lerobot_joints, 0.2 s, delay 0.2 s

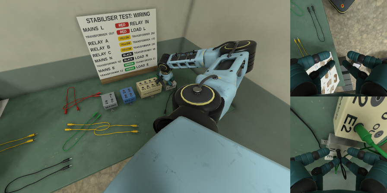R joints 75 107 -102 102 63 -63 22, 281 -643 80, 0 -39 -92, 96 -25 11, 33, tips 19 -24 109, 19 24 109, -19 12 128, -19 -4 125. L joints 132 62 -118 97 110 -98 -16, 457 335 330, 0 0 -100, -67 74 0, 32, tips 19 24 109, 19 -24 109, -19 -17 131, -19 16 131. Torso joints 771. Base. Head -57 50. Camera 89 -58 617, 35 -54 -77, -84 -54 0
{"right_j1.pos": 75.0, "right_j2.pos": 107.2, "right_j3.pos": -102.4, "right_j4.pos": 101.5, "right_j5.pos": 63.5, "right_j6.pos": -62.7, "right_j7.pos": 21.6, "right_grip.pos": 29, "right_thumb_x.pos": 18.6, "right_thumb_y.pos": -24.3, "right_thumb_z.pos": 108.9, "right_index_x.pos": 18.6, "right_index_y.pos": 24.4, "right_index_z.pos": 109.3, "right_middle_x.pos": -18.6, "right_middle_y.pos": 12.4, "right_middle_z.pos": 128.4, "right_ring_x.pos": -18.6, "right_ring_y.pos": -4.4, "right_ring_z.pos": 124.9, "left_j1.pos": 132.3, "left_j2.pos": 62.0, "left_j3.pos": -118.1, "left_j4.pos": 97.4, "left_j5.pos": 109.9, "left_j6.pos": -97.9, "left_j7.pos": -15.7, "left_grip.pos": 28, "left_thumb_x.pos": 18.6, "left_thumb_y.pos": 23.8, "left_thumb_z.pos": 109.4, "left_index_x.pos": 18.6, "left_index_y.pos": -24.1, "left_index_z.pos": 109.1, "left_middle_x.pos": -18.6, "left_middle_y.pos": -16.5, "left_middle_z.pos": 130.7, "left_ring_x.pos": -18.6, "left_ring_y.pos": 16.3, "left_ring_z.pos": 130.6, "t1.pos": 771.4, "forward.pos": 0.0, "left.pos": 0.0, "turn_left.pos": 0.0, "pan.pos": -57.2, "tilt.pos": 50.4}

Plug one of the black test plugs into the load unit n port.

{"right_j1.pos": 74.9, "right_j2.pos": 107.0, "right_j3.pos": -102.5, "right_j4.pos": 100.6, "right_j5.pos": 65.4, "right_j6.pos": -62.3, "right_j7.pos": 20.0, "right_grip.pos": 29, "right_thumb_x.pos": 18.6, "right_thumb_y.pos": -24.4, "right_thumb_z.pos": 109.0, "right_index_x.pos": 18.6, "right_index_y.pos": 24.5, "right_index_z.pos": 109.4, "right_middle_x.pos": -18.6, "right_middle_y.pos": -5.2, "right_middle_z.pos": 121.6, "right_ring_x.pos": -18.6, "right_ring_y.pos": 7.7, "right_ring_z.pos": 119.4, "left_j1.pos": 132.3, "left_j2.pos": 61.7, "left_j3.pos": -118.0, "left_j4.pos": 97.0, "left_j5.pos": 110.0, "left_j6.pos": -98.0, "left_j7.pos": -15.8, "left_grip.pos": 29, "left_thumb_x.pos": 18.6, "left_thumb_y.pos": 24.0, "left_thumb_z.pos": 109.5, "left_index_x.pos": 18.6, "left_index_y.pos": -24.4, "left_index_z.pos": 109.3, "left_middle_x.pos": -18.6, "left_middle_y.pos": -16.5, "left_middle_z.pos": 130.7, "left_ring_x.pos": -18.6, "left_ring_y.pos": 16.2, "left_ring_z.pos": 130.6, "t1.pos": 770.7, "forward.pos": 0.0, "left.pos": 0.1, "turn_left.pos": 0.0, "pan.pos": -57.2, "tilt.pos": 50.4}
